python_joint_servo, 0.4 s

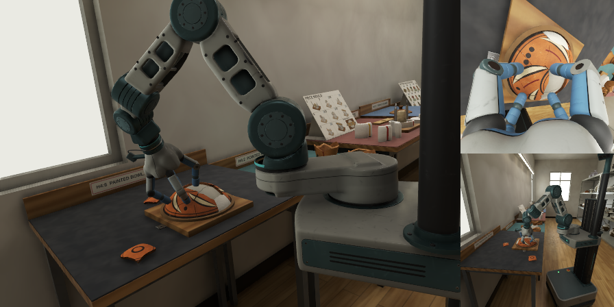R joints -26 10 24 116 37 45 122, 539 1 89, -5 -46 -89, -66 -65 37, 73, tips 0 -47 157, 45 0 157, 0 45 157, -46 0 157. Torso joints 565. Base. Camera -5 677 371, 47 -86 -22, -88 -46 -11
arm.servo_j([-0.448, 0.174, 0.410, 2.020, 0.649, 0.785, 2.133])
arm.gripper.move(0.073)
arm.move_thumb(0.000, -0.047, 0.157)
arm.move_index(0.045, 0.000, 0.157)
arm.move_middle(0.000, 0.045, 0.157)
arm.move_ring(-0.046, 0.000, 0.157)
torso.move(0.565)
base.move(0.000, 0.000, 0.000)

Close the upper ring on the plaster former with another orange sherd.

arm.servo_j([-0.434, 0.136, 0.375, 1.946, 0.700, 0.883, 1.986])
arm.gripper.move(0.087)
arm.move_thumb(0.000, -0.053, 0.157)
arm.move_index(0.053, 0.000, 0.157)
arm.move_middle(0.000, 0.053, 0.157)
arm.move_ring(-0.053, 0.000, 0.157)
